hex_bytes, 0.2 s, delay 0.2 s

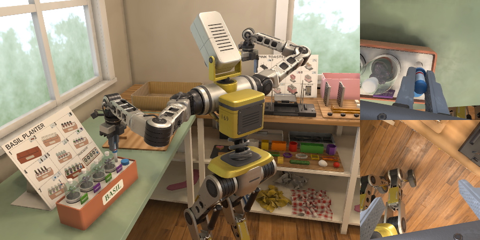R 350 466 1739, 0 100 0, 85 0 52, 110. L -311 608 1190, -13 99 8, 52 0 85, 14. Base. Camera 1583, -2 39 92, 100 6 0

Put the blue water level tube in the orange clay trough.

8008008008008008000007E37FD8BD800800800FFF800800800
